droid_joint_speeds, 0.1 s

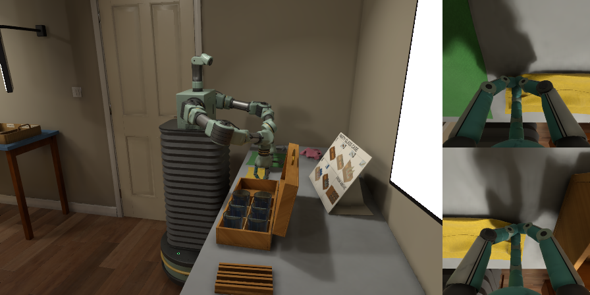R joints 80 53 -97 107 -129 92 -30, 459 -283 25, 0 0 -100, -51 -86 0, 0, tips 0 -3 145, 5 5 146, -7 3 143. L joints 81 4 -100 86 -127 95 -5, 468 -56 25, 0 0 -100, 49 -87 0, 0, tips 0 5 146, 3 -4 144, -7 -3 143. Torso joints 376. Base. Camera 573 -1774 670, -21 93 -29, 98 22 -1

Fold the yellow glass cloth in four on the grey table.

[0.06, 0.02, 0.01, 0.07, 0.02, 0.07, 0.00, 0.78, 0.000, 0.000, 0.000, 0.000, 0.000, 0.000, 0.000, 0.000, 0.000, 0.06, -0.01, 0.02, 0.03, 0.03, 0.05, 0.00, 0.77, 0.000, 0.000, 0.000, 0.000, 0.000, 0.000, 0.000, 0.000, 0.000, 0.000, 0.000, 0.000, 0.00]
